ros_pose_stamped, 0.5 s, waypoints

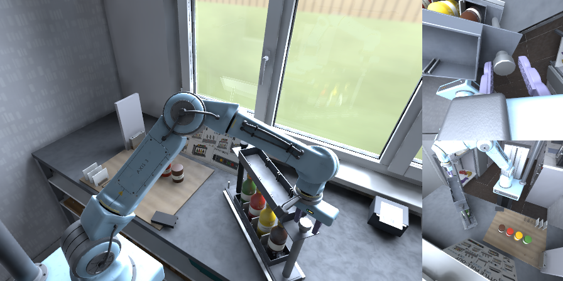R 416 -417 313, -3 -2 -100, -22 -97 3, 41. Base. Camera -81 -438 886, 69 43 -58, 54 -84 1
pose: {position: {x: 0.4163, y: -0.4173, z: 0.3132}, orientation: {x: 0.993, y: -0.113, z: -0.013, w: 0.011}}
gripper: {position: 0.0409}
base: {forward: 0.0000, left: 0.0000, turn_left: 0.000}

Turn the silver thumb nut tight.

pose: {position: {x: 0.3979, y: -0.4224, z: 0.3137}, orientation: {x: 0.908, y: 0.419, z: -0.002, w: 0.014}}
base: {forward: 0.0000, left: 0.0001, turn_left: 0.000}
